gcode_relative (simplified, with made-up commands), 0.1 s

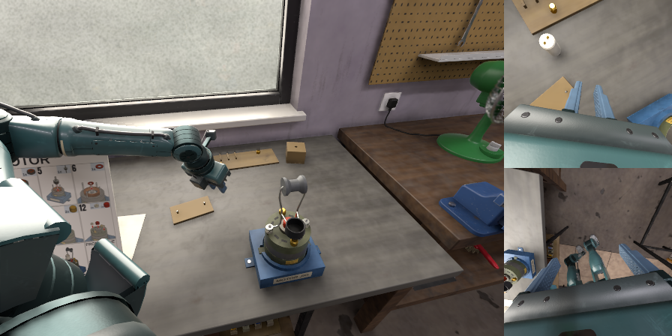R 351 -261 284, 1 0 -100, -37 -93 0, 110. L 447 394 86, 41 4 -91, 10 -100 0, 23. Base. Camera 101 48 525, 66 44 -61, 55 -83 0

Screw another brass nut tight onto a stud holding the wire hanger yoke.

M100 (base) 1.5 -1.5 0.0
